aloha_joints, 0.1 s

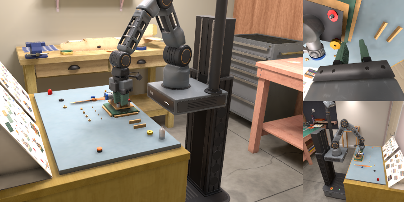R joints -20 22 121 0 37 -5, 420 128 97, -1 0 -100, -41 91 0, 31. Torso joints 532. Base. Camera 852 1285 550, -42 -84 -34, -90 44 2
[-0.342, 0.385, 2.109, 0.002, 0.654, -0.086, 0.33, 0.532, 0.000, 0.000, 0.000]

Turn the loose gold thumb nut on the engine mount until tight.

[-0.345, 0.314, 2.226, 0.001, 0.606, -0.084, 0.33, 0.532, 0.000, 0.000, 0.000]
